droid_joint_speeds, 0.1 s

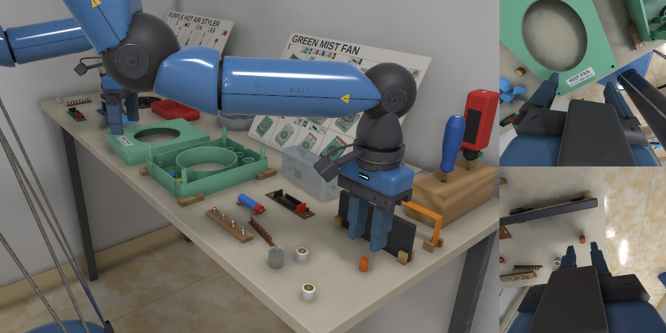R joints 39 19 68 0 -88 -38, 445 -513 66, 0 0 -100, -2 -100 0, 30. L joints -12 -11 107 0 -97 -35, 361 154 82, -1 0 -100, -73 -68 0, 88. Torso joints 765. Base. Camera -55 -854 451, 57 71 -42, 78 -62 0

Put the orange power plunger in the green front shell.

[-0.02, 0.03, -0.26, 0.00, 0.23, 0.02, 0.68, 0.00, 0.00, 0.00, 0.00, 0.00, 0.00, 0.06, 0.000, 0.000, 0.000, 0.00]
